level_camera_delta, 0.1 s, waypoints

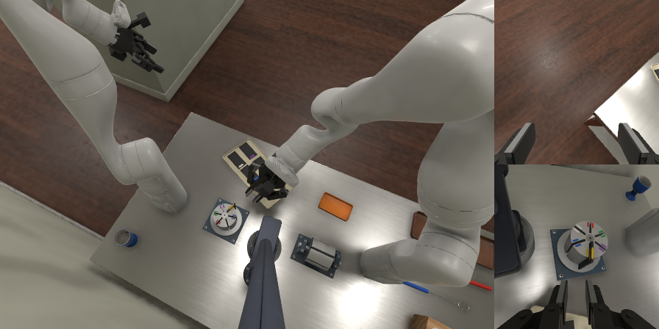R 23 682 228, -54 78 -32, -76 -29 58, 20. L -287 577 635, 53 82 22, 41 -2 -91, 85. Camera 1644, 0 91 42, 100 0 0

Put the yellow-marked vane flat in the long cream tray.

R475493494492503488501 L500500500
